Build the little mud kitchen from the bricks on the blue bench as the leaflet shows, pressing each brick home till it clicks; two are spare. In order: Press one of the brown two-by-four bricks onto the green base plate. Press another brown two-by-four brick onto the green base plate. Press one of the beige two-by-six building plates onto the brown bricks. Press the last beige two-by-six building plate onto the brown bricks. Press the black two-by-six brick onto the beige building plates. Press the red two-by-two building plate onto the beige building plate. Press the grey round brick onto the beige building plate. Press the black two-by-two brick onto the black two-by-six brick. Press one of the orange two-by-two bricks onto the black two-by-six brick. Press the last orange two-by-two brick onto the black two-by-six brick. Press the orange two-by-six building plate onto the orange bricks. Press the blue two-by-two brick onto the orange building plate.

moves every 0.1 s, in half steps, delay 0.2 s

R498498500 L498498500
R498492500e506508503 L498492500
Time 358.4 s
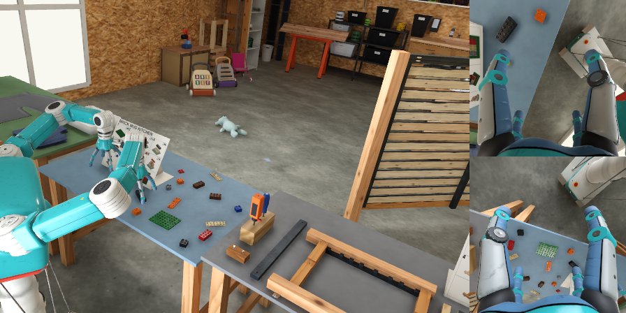C527 R424695550500600500449500586126t500427623i572500623m500572623r428500623e422655478 L372709627500600501552500414126t500573623i573500623m500427623r427500623e308667659

R498478498e513514506 L498478498e506502503
R496462497e517510508 L498462498e508498503
R498450498500500498500e513502512 L498450498e508486503
R498446500e508494515 L496444499e506478499
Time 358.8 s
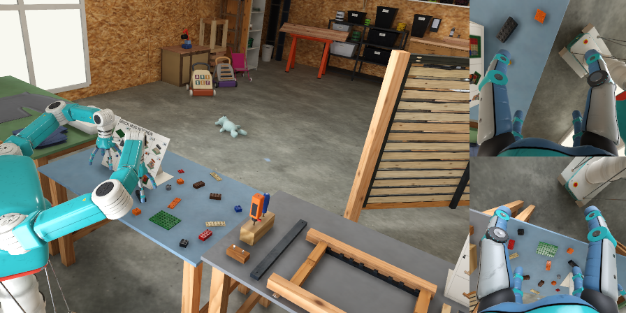C527 R424692549500600500449500586126t500427623i572500623m500572623r428500623e423656479 L372706627500600500552500414126t500573623i573500623m500427623r427500623e308666659

R498452500e504490513 L498454500e504478499
R498462500e503486508 L500464498e504478499
R498466498e503484506 L498466498e504478501
R498460500e503484508 L498458500e502474500
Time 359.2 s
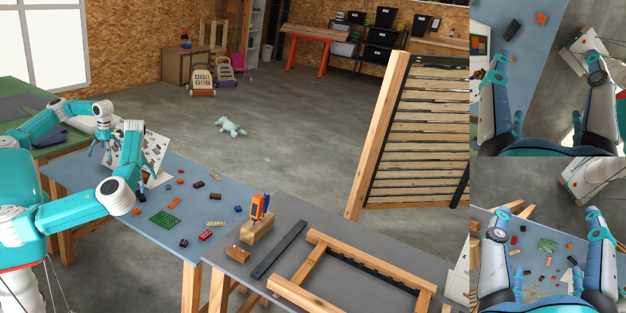C527 R424682550501600500449500586126t500427623i572500623m500572623r428500623e425655481 L372696627500600500552500414126t500573623i573500623m500427623r427500623e310662659

R498458500e503486510 L498458500e504474499
R498466500e505492511 L498466500e504480501
R500480500e505494507 L500480500e504490503
R500492500 Le504498501
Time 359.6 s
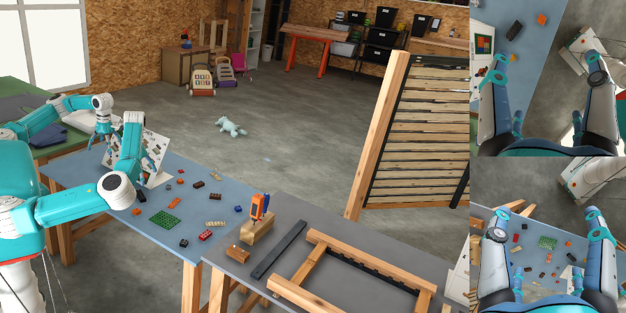C527 R424674550501600500449500586126t500427623i572500623m500572623r428500623e426651483 L372688627500600500552500414126t500573623i573500623m500427623r427500623e311657659

hold
L498498498
hold
R496496497
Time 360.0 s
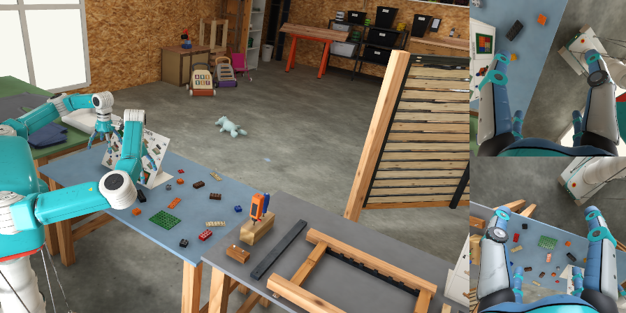C527 R424673550501600500449500586126t500427623i572500623m500572623r428500623e426651484 L372687627500600500552500414126t500573623i573500623m500427623r427500623e311656659

Li501500499r499500499
Li507500497r493500497
Li514500493r486500493
Li514500492r486500492
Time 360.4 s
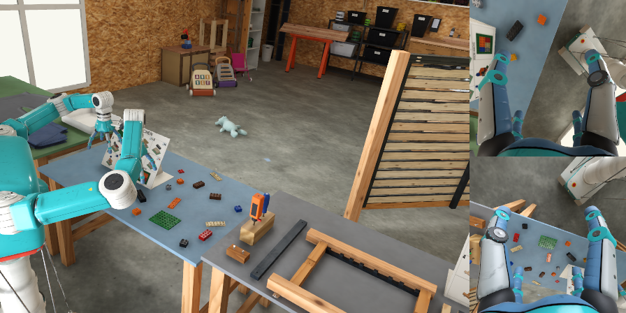C527 R424673550501600500449500586126t500427623i572500623m500572623r428500623e426651484 L372687627500600500552500414126t500573623i573500623m500427623r427500623e311656659

Li514500491r486500491
Li511500492r489500492
Li509500493r491500493
hold
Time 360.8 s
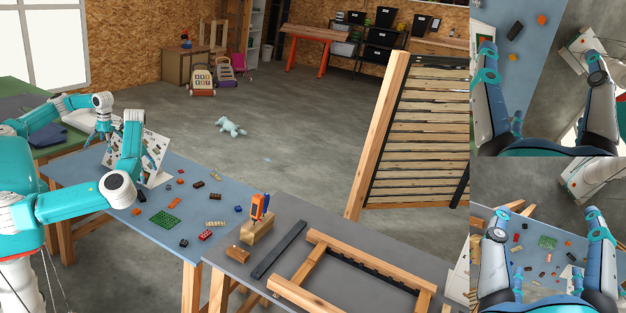C527 R424673550501600500449500586126t500427623i572500623m500572623r428500623e426651484 L372687627500600500552500414126t500573623i589500614m500427623r411500614e311656659

Li503500497r497500497
B503500499
B511500498
B522500495
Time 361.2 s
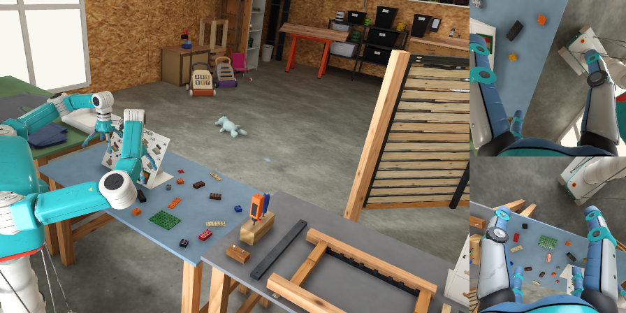C527 R424673550501600500449500586126t500427623i572500623m500572623r428500623e426651484 L372687627500600500552500414126t500573623i595500609m500427623r405500609e311656659

R506500503500500502500 L504500503 B533500491
B542499488
B551499486
R496496497 B558498488
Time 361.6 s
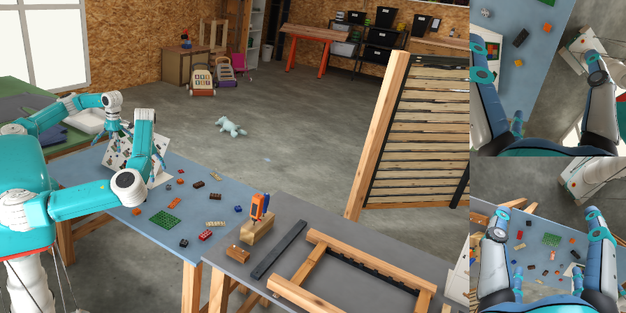C527 R435673554500600500450500587126t500427623i572500623m500572623r428500623e434651488 L383687632500600500551500414126t500573623i596500608m500427623r404500608e320656664

B563498488
B565497489
B565497490
B563497494
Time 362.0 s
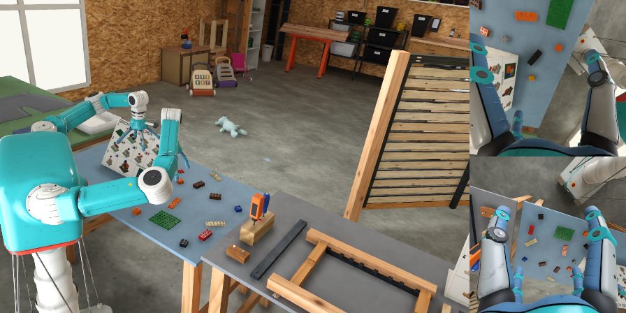C527 R458673561500600500454500589126t500427623i572500623m500572623r428500623e453651494 L411687641500600500546500411126t500573623i596500608m500427623r404500608e348656676

B558497497
B551496499
B543496504
B532496510
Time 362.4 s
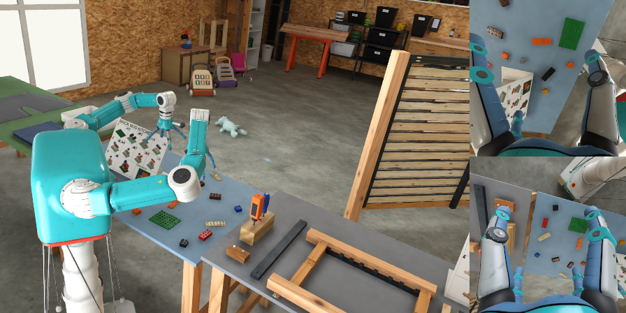C527 R482673566500600500459500591126t500427623i572500623m500572623r428500623e474651500 L439687649500600500541500409126t500573623i596500608m500427623r404500608e379656687

B520496514
B510496515
B503496507
B501497493
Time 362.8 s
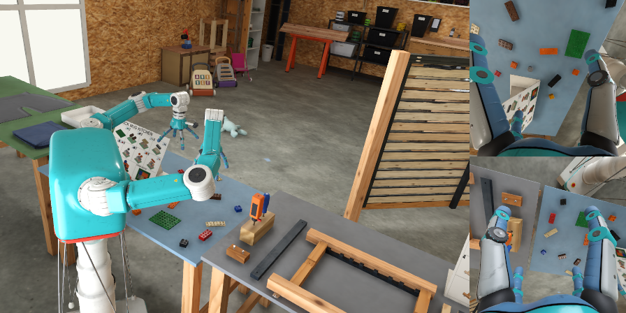C527 R493673570500600500460500592126t500427623i572500623m500572623r428500623e485651504 L451687653500600500540500409126t500573623i596500608m500427623r404500608e395656693

B500497479
B499497465
L498498498 B499496455
R497496496 L499496496 B499494448
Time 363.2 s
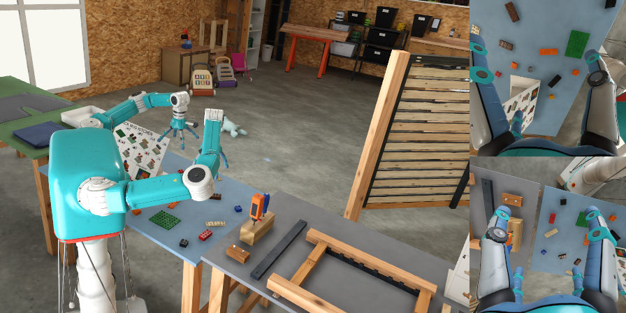C527 R493673567500600500462500593126t500427623i572500623m500572623r428500623e485651503 L452687652500600500538500408126t500573623i596500608m500427623r404500608e396656693

B499493443
B499491436
R500498498 B499489432
B499487428
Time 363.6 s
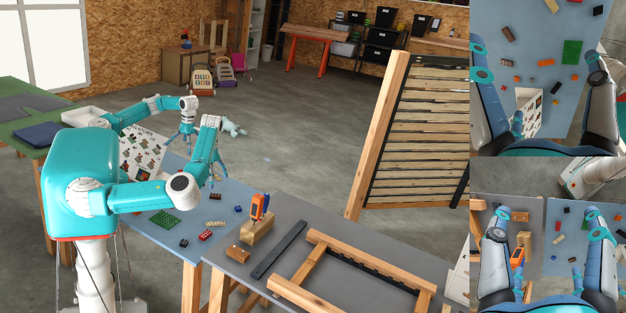C527 R491672550500600500477500597126t500427623i572500623m500572623r428500623e475651489 L465687639500600500524500403126t500573623i596500608m500427623r404500608e414656689

L500498498 B498484424
L500498498500502500500 B498482422
B498479421
B497476421
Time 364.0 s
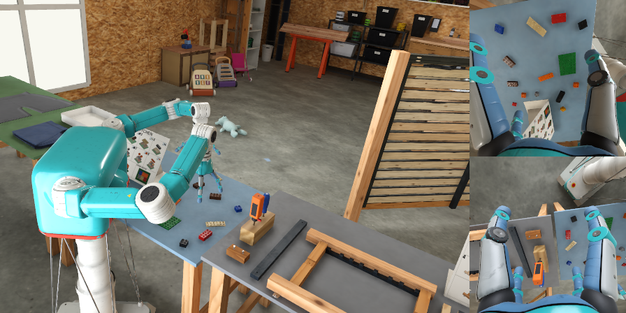C527 R485673526500600500499500600126t500427623i572500623m500572623r428500623e457651471 L479687619500600500502500400126t500573623i596500608m500427623r404500608e440656680

R498498498 B497473424
B497470424
B497467429
L500498498 B496464436
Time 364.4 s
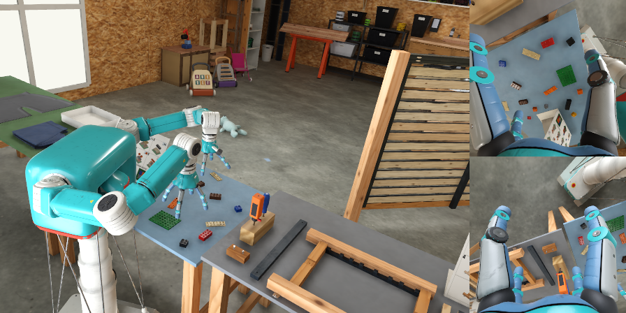C527 R473672502500600500524500597126t500427623i572500623m500572623r428500623e433651455 L491687594500600500476500403126t500573623i596500608m500427623r404500608e467656662

B496461441
B496459441
B496456450
L500498500 B496453462
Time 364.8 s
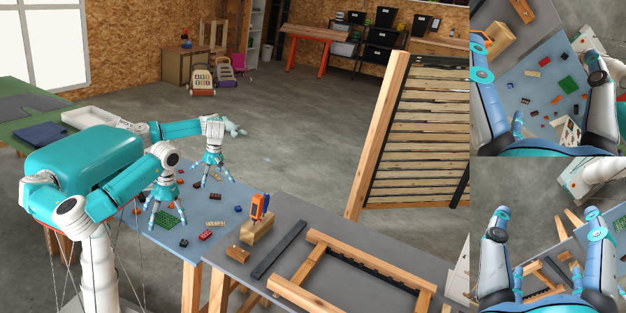C527 R459672484500600500544500590126t500427623i572500623m500572623r428500623e409651447 L496687570500600500456500410126t500573623i596500608m500427623r404500608e488656641

R501496506 B496452466
B496449477
B495448487
B495447488
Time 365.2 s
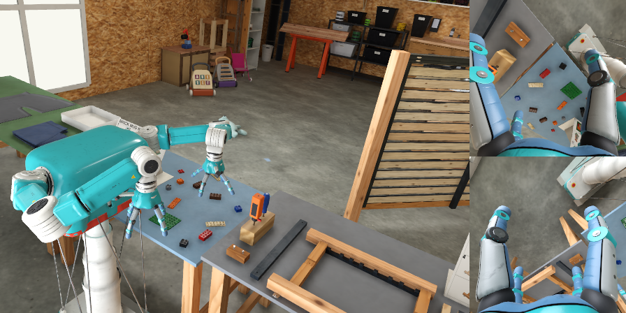C527 R450672474501600500555500583126t500427623i572500623m500572623r428500623e392651444 L497687554500600500445500417126t500573623i596500608m500427623r404500608e500656623

hold
hold
L500498500500498500500
hold
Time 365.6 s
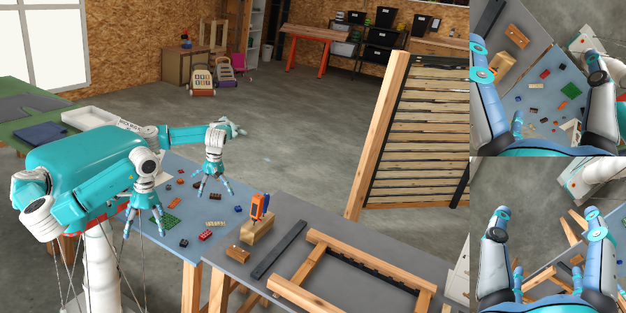C527 R448672473500600500556500583126t500427623i572500623m500572623r428500623e390651444 L496687553500600500444500417126t500573623i596500608m500427623r404500608e500656622

hold
hold
R500498500
hold
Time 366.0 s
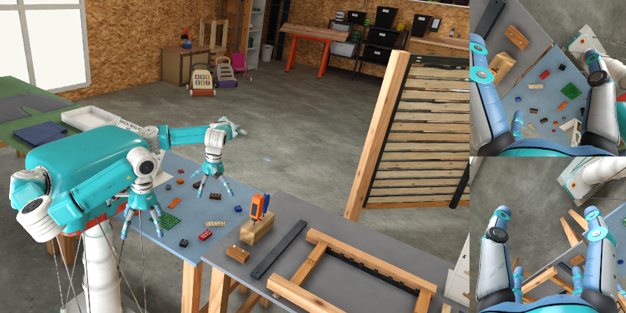C527 R447672473500600500557500582126t500427623i572500623m500572623r428500623e389651444 L496687553500600500444500417126t500573623i596500608m500427623r404500608e501656621

hold
hold
L499494520500498500500t500494500m500506500e497488522 B500500500
L500492542500496500500t500488500m500512500e492472547
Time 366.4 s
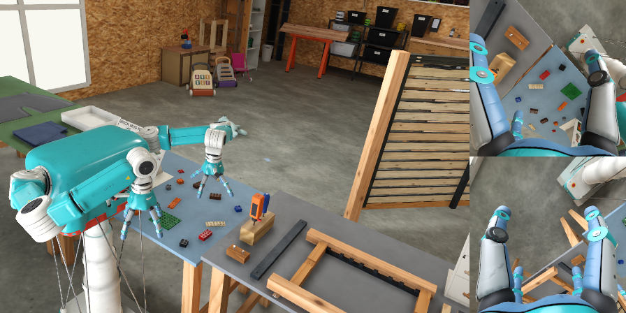C527 R447673473500600500557500582126t500427623i572500623m500572623r428500623e388651444 L496687552500600500443500418126t500573623i596500608m500427623r404500608e501656621

L500488564500494500500t500488500m500512500e484462573
L503488583500490500500t500490500m500511500e480472588
L503488599500490500500t500493500m500511500
R502498502 L506492608500488500500t500495500m500511500
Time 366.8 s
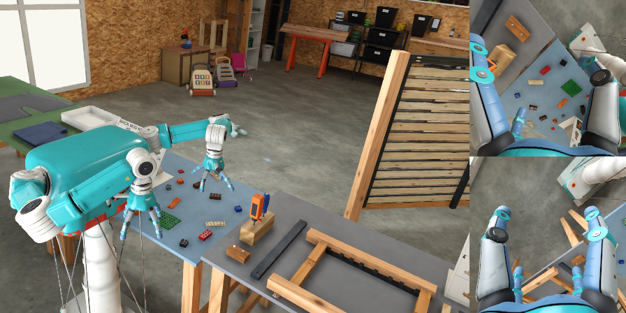C527 R447673472500600500557500582126t500427623i572500623m500572623r428500623e388651444 L497685562500600500446501416108t500561623i596500608m500439623r404500608e499651630

L506496608500488500500t500495500m500511500
L504502607500488500500t500495500m500511500
L502508605500488500500t500493500m500511500
R498496502 L502514605500490500500t500492500m500512500
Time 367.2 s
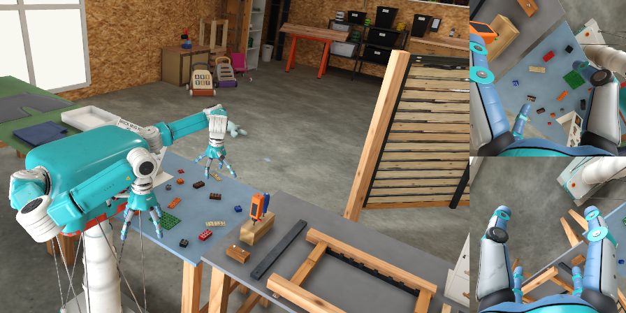C527 R447673473500600500557500582126t500427623i572500623m500572623r428500623e388651444 L498685585501600500454500411089t500554624i596500608m500451623r404500608e492649652

L504522603500490502500t500492500m500512500
L505528601500488502500t500492500m500512500
L505536600500488500500t500492500m500513500
L503542597500488498500t500488500m500513500
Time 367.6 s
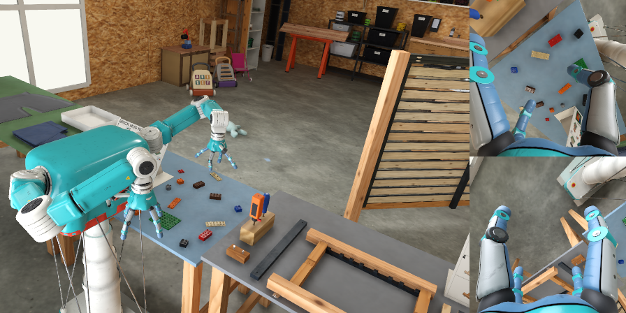C527 R447673473500600500557500582126t500427623i572500623m500572623r428500623e388651444 L499689608500600500461500408067t500545624i596500608m500464624r404500608e476647673

L504548593500488500500t500488500m500512500
L504552589500490500500t500487499m500507499
R498498500 L505560585500490500500t500487499m500505499
L505564581500488500500t500494499m500505498
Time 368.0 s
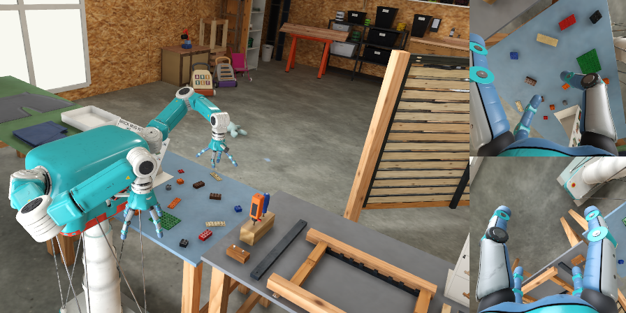C527 R447672473500600500557500582126t500427623i572500623m500572623r428500623e389651444 L499699629500600500470499405040t500532624i596500608m500478624r404500608e456643685

L506568577500488498500t500491496i499500501m500517493r501500501
L506572575502488498500t500496500i501500500m500501500r499500500e479498507
L505576571500488500500
L503580569500488500500
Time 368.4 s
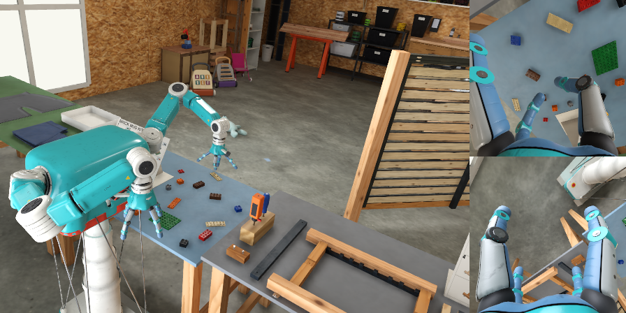C527 R447673473500600500557500582126t500427623i572500623m500572623r428500623e388651444 L500714646500600500478500402019t500521621i596500608m500488620r404500608e445639688

L502582565500488500500t500499499i499500501m500502499r501500501
L504582561500490498500t500491495i496500503m500515492r504500503
L504584561500490498500t500498499i499500501m500503499r501500501
L503584557502488500500t500495499i497500503m500506498r503500503
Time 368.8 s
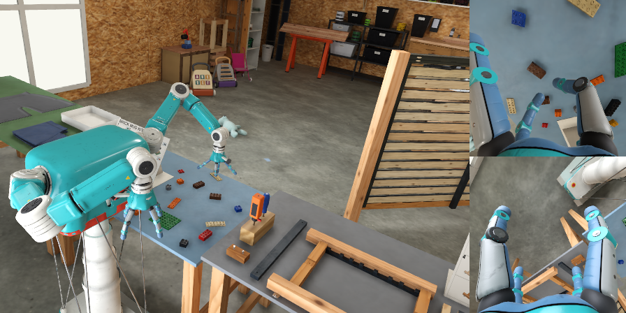C527 R447673473500600500557500582126t500427623i572500623m500572623r428500623e388651444 L501732661500600499487499401020t500518622i597500608m500485622r403500608e445639688

L502580549502488500500t500504504i502500498m500490505r498500498
L501572538500492498500i501500499r499500499
L501558522500496498500t500504502
L501540510
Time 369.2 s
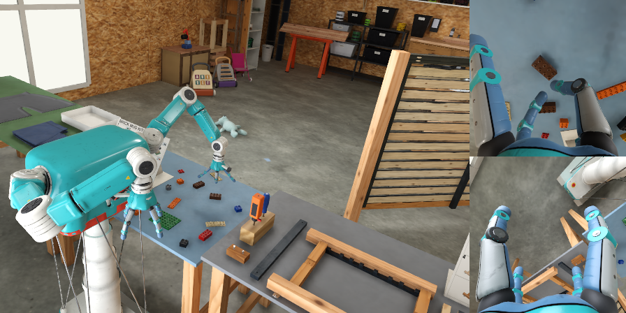C527 R447673473500600500557500582126t500427623i572500623m500572623r428500623e388651444 L501751673500600500494500400014t500516622i595500610m500488621r405500610e453643687

L499520504500498500500i503500497r497500497
Lm500499500
L498498500
Li502500498
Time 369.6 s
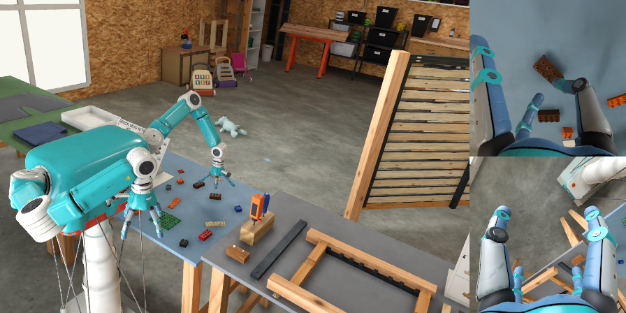C527 R447673473500600500557500582126t500427623i572500623m500572623r428500623e388651444 L501758675500600500496500400022t500518623i594500610m500483623r406500610e459647686

Lr497500497
hold
L500496500
hold
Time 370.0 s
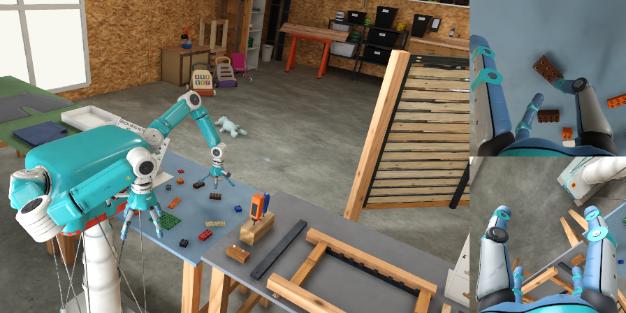C527 R447673473500600500557500582126t500427623i572500623m500572623r428500623e388651444 L501758675500600500496500400023t500518623i594500611m500482623r406500610e459647686

L500496500
hold
hold
L500512500500502500500
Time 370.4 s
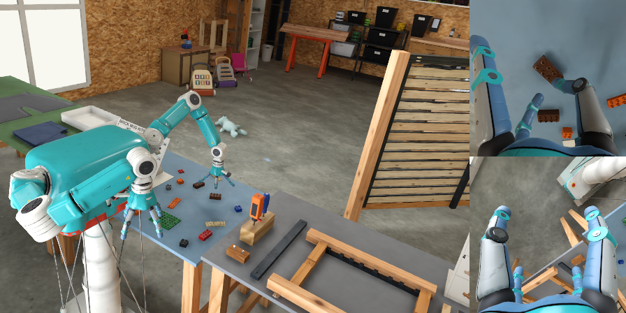C527 R447673473500600500557500582126t500427623i572500623m500572623r428500623e388651444 L501758675500600500496500400023t500518623i594500611m500482623r406500610e459647686

L500526498
L500536498500504500500
L500538498
L500536500
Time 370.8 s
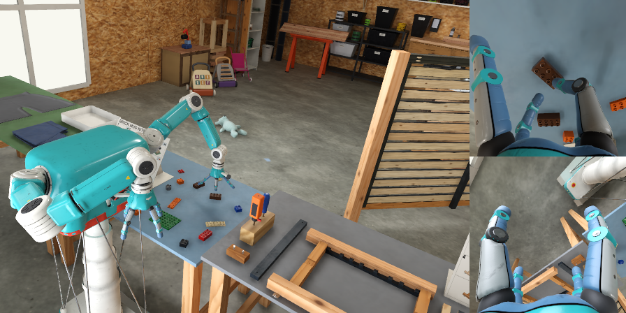C527 R447673473500600500557500582126t500427623i572500623m500572623r428500623e388651444 L502762674500600500495500400023t500518623i594500611m500482623r406500610e461648685

L500532500
L500524500
L500514500
L500506502
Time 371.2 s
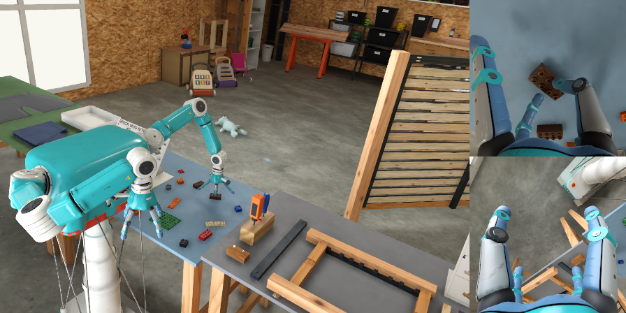C527 R447673473500600500557500582126t500427623i572500623m500572623r428500623e388651444 L502770674500600500494500400023t500518623i594500611m500482623r406500610e466653683

hold
hold
Lt500497500m500504500r498500498
L498500502t500496500m500505500
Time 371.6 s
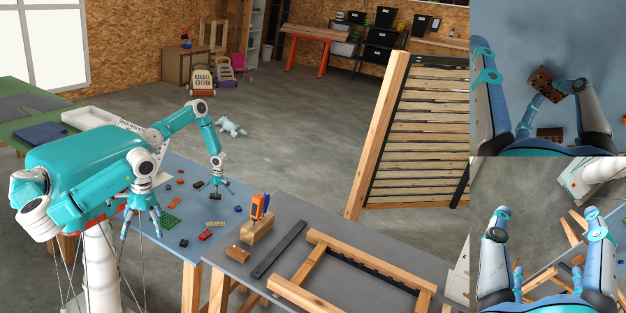C527 R447673473500600500557500582126t500427623i572500623m500572623r428500623e388651444 L502771674500600500494500400023t500518623i594500611m500482623r406500610e468654683

Lm500500501
Lt500496500m500499499
Lt500498499i502500498m500506498r498500498
Lt500495497i500500499m500511495r500500499
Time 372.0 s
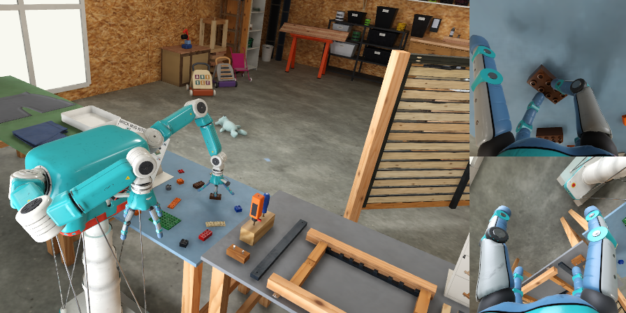C527 R447673473500600500557500582126t500427623i572500623m500572623r428500623e388651444 L502771674500600499494499400020t500516623i594500611m500483624r406500611e468654683

Lt500494497i498500502m500513495r502500502
L498494502t500493496i497500503m500512494r503500503
L498484502t500491496i496500503m500513494r504500503
L500466502i496500503m500514493r504500503
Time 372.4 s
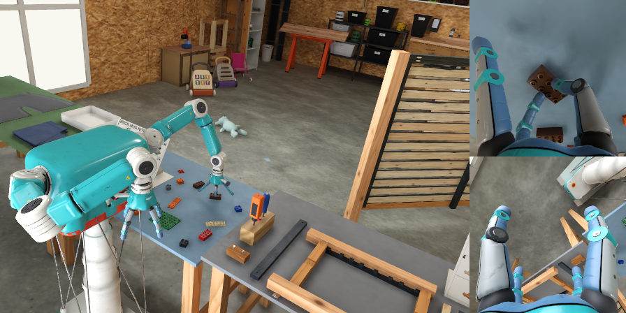C527 R447673473500600500557500582126t500427623i572500623m500572623r428500623e388651444 L502771674500600500494500400018t500516623i591500613m500485623r409500613e468654683

L500454500i496500503r504500503
L498454500i495500503r504500503
L498462500
L500478500
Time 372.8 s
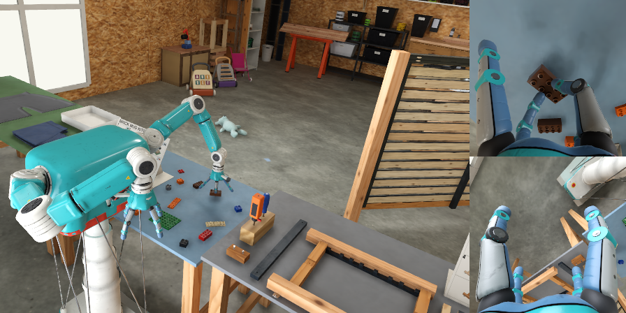C527 R447673473500600500557500582126t500427623i572500623m500572623r428500623e388651444 L502764674500600500494500400018t500517623i587500616m500485623r413500616e464651684

Li497500502
Li496500502
hold
B499500500
